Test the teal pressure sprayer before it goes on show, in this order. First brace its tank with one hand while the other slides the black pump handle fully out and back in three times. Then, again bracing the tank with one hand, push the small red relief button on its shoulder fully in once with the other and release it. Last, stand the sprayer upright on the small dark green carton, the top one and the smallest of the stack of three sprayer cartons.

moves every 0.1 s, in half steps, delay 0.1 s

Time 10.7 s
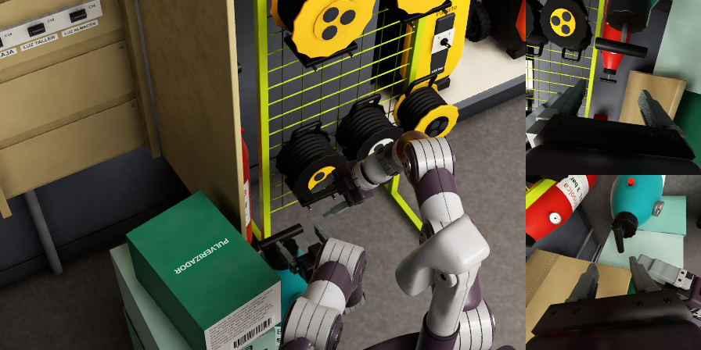C551 R528921567433574504542542420056e575825519 L512932548455526585412500453094e531851476

R501528497e500532500 L499528498e500530500
R499530498e500534500 L499530498e500532500
R499532498e498536501 L499532498e500534500
R499530498e500534500 L499530498e500532500
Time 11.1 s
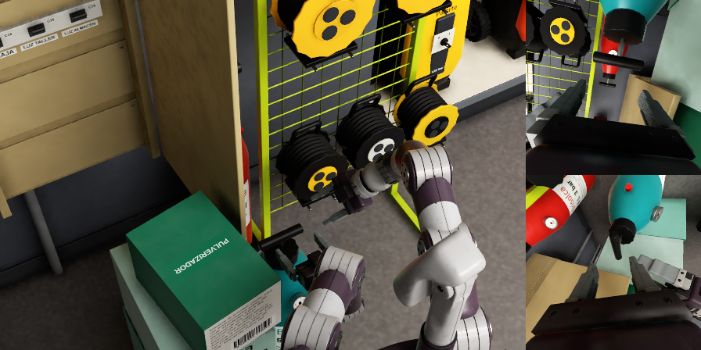C551 R528928567433574504542542420056e575833519 L512939548455526585412500453094e531858477

R499530498e500534500 L499530498e500532500
R499526498e499532498 L499526498e497530499
R499514498e501522497 L499514498e497518497
hold
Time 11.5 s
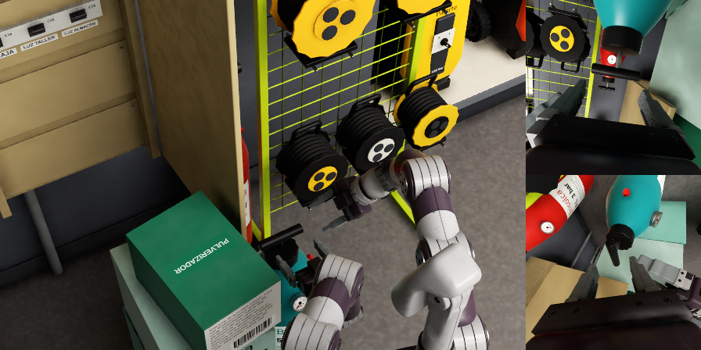C551 R528935567433574504542542420056e575840519 L512945548455526585412500453094e531865477

hold
hold
hold
R493506498 L500520500
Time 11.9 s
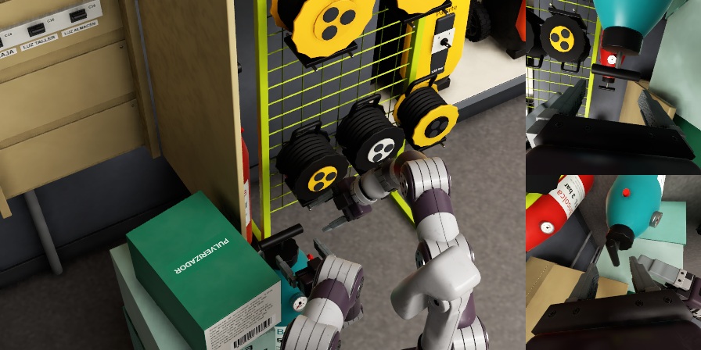C551 R528934567433574504542542420056e575840518 L512945548455526585412500453094e531865476

R487512500 L498542501
R483518499 L498562501
R479520501 L497572503
R478524499 L496572508
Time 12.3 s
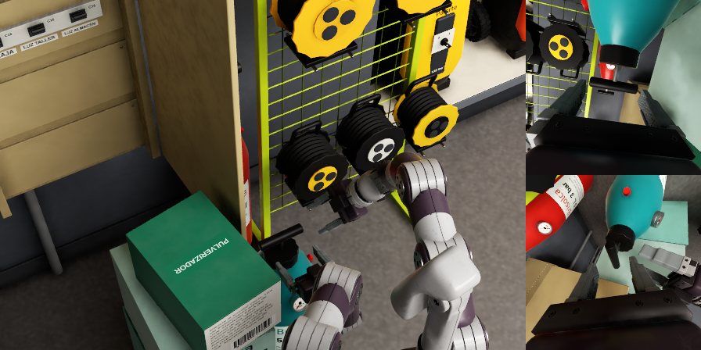C551 R525937567433574504542542420056e574842519 L512955549454526585412500453094e531873477

R478522499 L493568511
R481518500 L491552516
R487514498 L489534518
R493506498 L494514513
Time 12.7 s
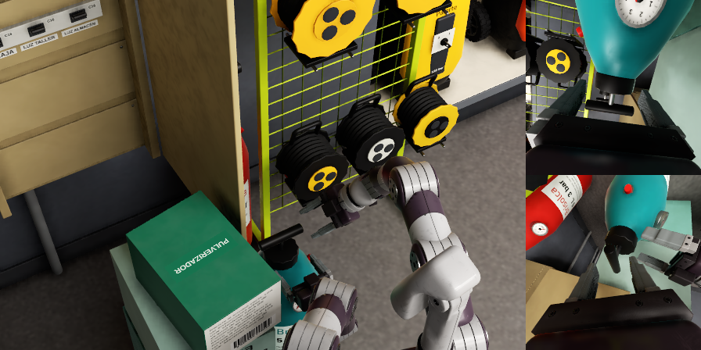C551 R521942567433574504542542420056e571847521 L510968552454525585412500453094e530888478

hold
hold
hold
hold
hold
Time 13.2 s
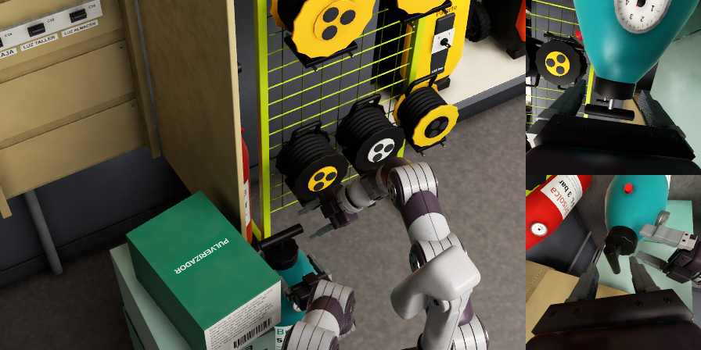C551 R520943567433574504542542420056e570848521 L510969553455526585412500453094e529891478

L500498500
R500498500
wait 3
R493504498 L490500508
R485510501 L482502517
R479518501 L479502524
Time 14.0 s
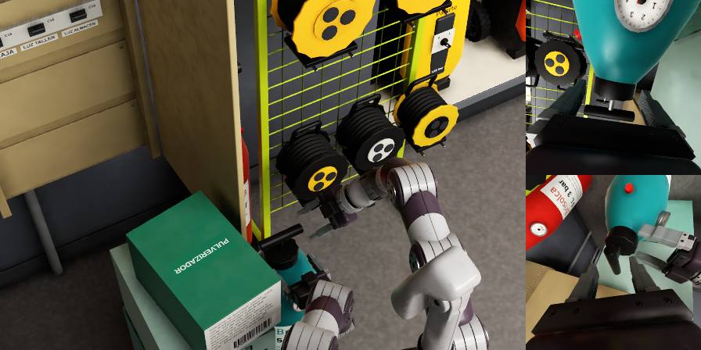C551 R520944567433574504542542420056e570848521 L509970554455526585412500453094e528891478

R477520501 L479500526
R477520501 L481498525
R477520499 L485498524
R475520500 L487500523
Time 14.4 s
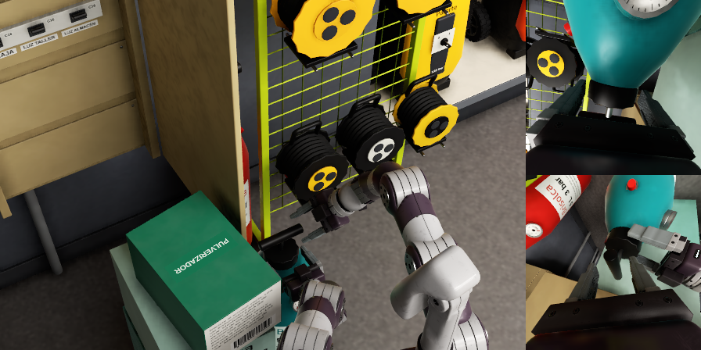C551 R515948568433574503542542420056e567853522 L505970560455526585412500453094e524893480

R475520502502500499500 L488500521
R475520502 L492504513
R477520501 L495510504
R481516500500500500500 L498512501
